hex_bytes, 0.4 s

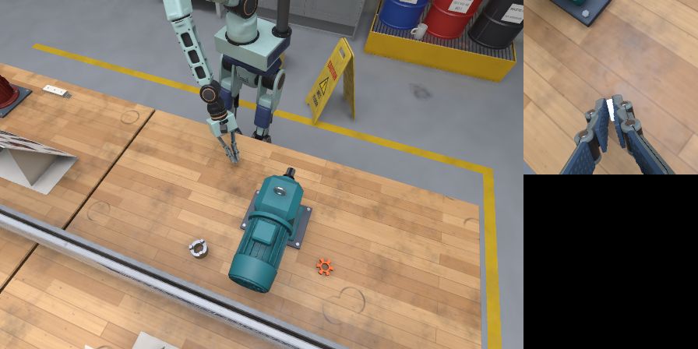R -111 965 668, 24 90 -38, -85 0 -53, 9. Base. Camera 1018, 0 86 52, 100 0 0

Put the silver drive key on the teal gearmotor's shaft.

BF76466D06637F5B16FFF800800800
